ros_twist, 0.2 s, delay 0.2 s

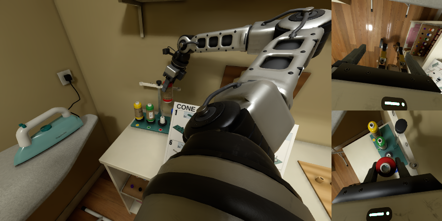R 299 -591 279, 41 -6 -91, -14 -99 1, 48. L 342 146 310, 0 0 -100, 0 -100 0, 110. Base. Head -66 35. Camera 78 -80 536, 33 -74 -58, -91 -41 0

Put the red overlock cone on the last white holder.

right_twist: {linear: {x: -0.002, y: 0.000, z: 0.001}, angular: {x: 0.01, y: -0.01, z: -0.02}}
right_gripper: {position: 0.043}
left_twist: {linear: {x: 0.002, y: -0.003, z: -0.001}, angular: {x: 0.00, y: 0.00, z: 0.00}}
left_gripper: {position: 0.110}
cmd_vel: {linear: {x: -0.002, y: -0.003}, angular: {z: 0.00}}
head: {pan: 0.00, tilt: 0.00}
